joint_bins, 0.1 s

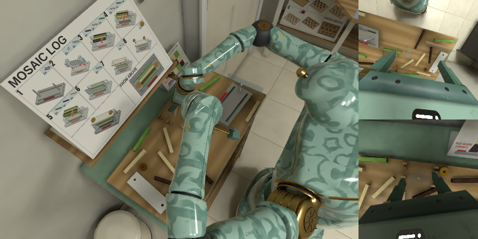R joints 112 10 -100 81 -124 80 -148, 630 17 102, 39 13 -91, 33 -94 0, 68. L joints 152 47 -107 120 164 -112 106, 396 192 272, 0 0 -100, 0 100 0, 110. Torso joints 209. Base. Camera 248 451 972, 32 -38 -87, -84 -54 -7

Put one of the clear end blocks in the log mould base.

126 128 127 127 128 127 127 157 149 125 104 128 128 143 106 162 128 128 128 128
